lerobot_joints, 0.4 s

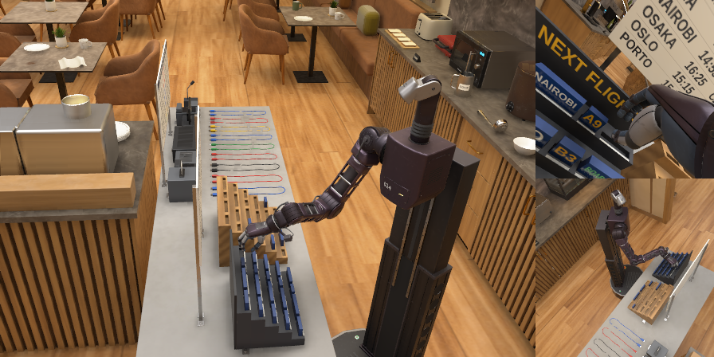R joints 18 14 -13 103 -19 -76 40, 558 -225 240, 25 -17 -95, 85 -44 30, 21, tips 12 23 104, 20 55 105, 5 58 106, -9 34 52, -18 34 47. Torso joints 906. Base. Camera 1283 876 1379, -49 -68 -54, -83 56 4
{"j1.pos": 17.7, "j2.pos": 13.7, "j3.pos": -13.4, "j4.pos": 103.2, "j5.pos": -19.2, "j6.pos": -76.4, "j7.pos": 40.0, "grip.pos": 26, "thumb_x.pos": 12.4, "thumb_y.pos": 23.2, "thumb_z.pos": 104.2, "index_x.pos": 19.5, "index_y.pos": 55.5, "index_z.pos": 105.2, "middle_x.pos": 5.0, "middle_y.pos": 58.2, "middle_z.pos": 105.7, "ring_x.pos": -8.5, "ring_y.pos": 34.4, "ring_z.pos": 51.8, "little_x.pos": -18.3, "little_y.pos": 33.7, "little_z.pos": 46.8, "t1.pos": 905.9, "forward.pos": 0.0, "left.pos": 0.0, "turn_left.pos": 0.0}

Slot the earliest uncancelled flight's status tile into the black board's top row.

{"j1.pos": 1.5, "j2.pos": 19.3, "j3.pos": 2.4, "j4.pos": 114.9, "j5.pos": -9.4, "j6.pos": -68.5, "j7.pos": 32.8, "grip.pos": 25, "thumb_x.pos": 12.5, "thumb_y.pos": 23.3, "thumb_z.pos": 104.2, "index_x.pos": 19.5, "index_y.pos": 55.1, "index_z.pos": 105.2, "middle_x.pos": 5.0, "middle_y.pos": 56.4, "middle_z.pos": 105.7, "ring_x.pos": -8.6, "ring_y.pos": 33.5, "ring_z.pos": 54.2, "little_x.pos": -18.3, "little_y.pos": 33.7, "little_z.pos": 47.7, "t1.pos": 906.1, "forward.pos": 0.0, "left.pos": 0.1, "turn_left.pos": 0.0}
